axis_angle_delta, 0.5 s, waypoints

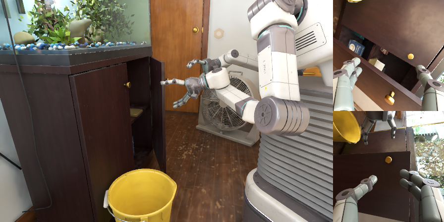R 615 229 680, 9 97 -21, 3 20 98, 50, tips 0 -34 146, 12 33 147, -12 33 147. L 515 419 607, 63 68 -36, -7 52 85, 123, tips 0 71 146, 12 -70 147, -12 -68 147. Camera -270 887 852, 82 -46 -34, -50 -87 -1

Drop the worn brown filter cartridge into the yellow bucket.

right position: -1.3 5.9 -1.2; rotation: -0.27 0.09 -0.96 0.1; gripper: 5.0; thumb: 0.0 0.0 0.0; index: 0.0 0.0 0.0; middle: 0.0 0.0 0.0
left position: -4.2 5.5 -3.6; rotation: -0.91 -0.40 -0.09 20.8; gripper: 12.6; thumb: 0.0 0.4 0.0; index: 0.0 -0.4 -0.1; middle: 0.0 -0.6 0.0
